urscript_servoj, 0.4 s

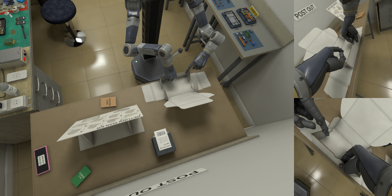R joints 19 54 -49 86 36 -93 30, 548 -74 50, -20 8 -98, 96 19 -18, 0, tips 15 39 123, 20 53 124, 5 50 125, -13 46 121, -27 50 110. L joints 29 49 -41 89 62 -83 -23, 545 88 89, 4 -18 -98, -59 79 -17, 0, tips 33 -78 94, 29 -110 122, 5 -41 64, -10 -37 58, -22 -38 54. Torso joints 529. Base. Camera 986 -416 983, -33 13 -94, 29 96 3
servoj([0.3349, 0.9381, -0.8509, 1.5078, 0.6298, -1.6302, 0.5165]) # right
rq_move(255) # right
set_thumb([0.015, 0.039, 0.123]) # right
set_index([0.020, 0.053, 0.124]) # right
set_middle([0.005, 0.050, 0.125]) # right
set_ring([-0.013, 0.046, 0.121]) # right
set_little([-0.027, 0.050, 0.110]) # right
servoj([0.5084, 0.8581, -0.7103, 1.5473, 1.0783, -1.4563, -0.4031]) # left
rq_move(255) # left
set_thumb([0.033, -0.078, 0.094]) # left
set_index([0.029, -0.110, 0.122]) # left
set_middle([0.005, -0.041, 0.064]) # left
set_ring([-0.010, -0.037, 0.058]) # left
set_little([-0.022, -0.038, 0.054]) # left
set_torso([0.529])
set_base([0.000, 0.000, 0.0000])

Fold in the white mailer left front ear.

servoj([0.3500, 0.9125, -0.8569, 1.5874, 0.6102, -1.6855, 0.5628]) # right
set_thumb([0.012, 0.071, 0.106]) # right
set_index([0.020, 0.034, 0.116]) # right
set_middle([0.005, 0.040, 0.119]) # right
set_ring([-0.012, 0.043, 0.119]) # right
servoj([0.6040, 0.5432, -0.6276, 1.5991, 1.2581, -1.1964, -0.8197]) # left
set_index([0.029, -0.109, 0.122]) # left
set_middle([0.005, -0.041, 0.063]) # left
